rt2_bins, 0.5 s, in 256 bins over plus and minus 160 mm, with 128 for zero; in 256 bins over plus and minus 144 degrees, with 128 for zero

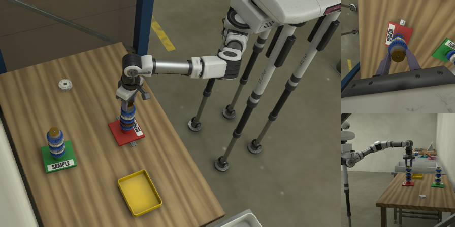R 826 118 199, 0 0 -100, 87 49 0, 41. Camera 1291 928 1457, -38 -45 -81, -86 49 14

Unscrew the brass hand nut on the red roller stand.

0 128 128 128 128 128 71 160
